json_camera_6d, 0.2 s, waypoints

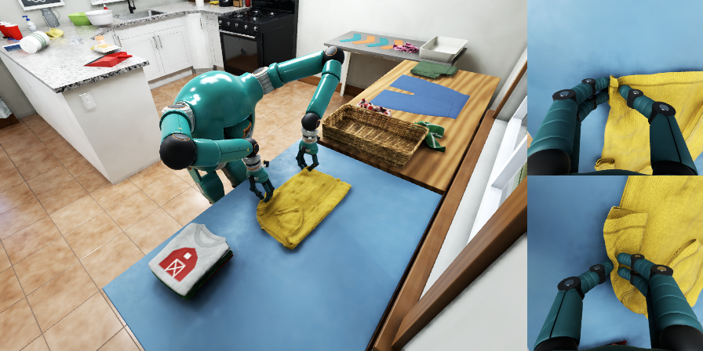R 1 87 1064, 23 80 56, 85 11 -51, 5, tips 0 -11 145, 12 11 147, -12 11 147. L 201 -39 1202, 5 76 65, 73 42 -54, 13, tips 0 15 146, 12 -16 147, -12 -16 147. Base. Camera 1574, -3 -75 -66
{"right": {"position": [0.001, 0.087, 1.064], "rotation": [0.467, -0.596, 0.654, 0.853, 0.109, -0.510], "gripper": 0.005, "thumb": [0.000, -0.011, 0.145], "index": [0.012, 0.011, 0.147], "middle": [-0.012, 0.011, 0.147]}, "left": {"position": [0.201, -0.039, 1.202], "rotation": [0.681, -0.503, 0.532, 0.730, 0.417, -0.542], "gripper": 0.013, "thumb": [0.000, 0.015, 0.146], "index": [0.012, -0.016, 0.147], "middle": [-0.012, -0.016, 0.147]}, "base": [0.000, 0.000, 0.000]}

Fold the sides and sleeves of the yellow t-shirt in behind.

{"right": {"position": [0.003, 0.089, 1.062], "rotation": [0.466, -0.596, 0.654, 0.852, 0.103, -0.513], "gripper": 0.000, "thumb": [0.000, -0.006, 0.145], "index": [0.012, 0.006, 0.147], "middle": [-0.012, 0.006, 0.147]}, "left": {"position": [0.204, -0.038, 1.201], "rotation": [0.682, -0.503, 0.531, 0.730, 0.418, -0.541], "gripper": 0.004, "thumb": [0.000, 0.009, 0.146], "index": [0.012, -0.011, 0.147], "middle": [-0.012, -0.011, 0.147]}, "base": [0.000, 0.000, 0.000]}
